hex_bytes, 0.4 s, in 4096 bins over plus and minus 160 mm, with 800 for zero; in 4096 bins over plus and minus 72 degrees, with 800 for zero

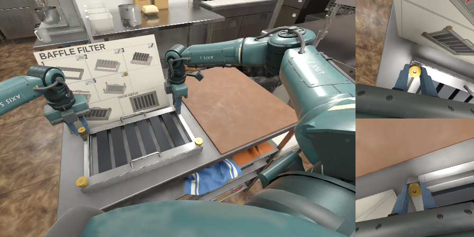R -4 439 501, 0 100 0, 33 0 -95, 26. L -342 435 364, 0 100 0, 85 0 52, 24. Base. Head -30 46. Camera 492, 0 72 69, 100 0 0

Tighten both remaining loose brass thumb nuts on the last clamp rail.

8077FA801803802852FFF8018048027FE7FC855FFC800800800800800
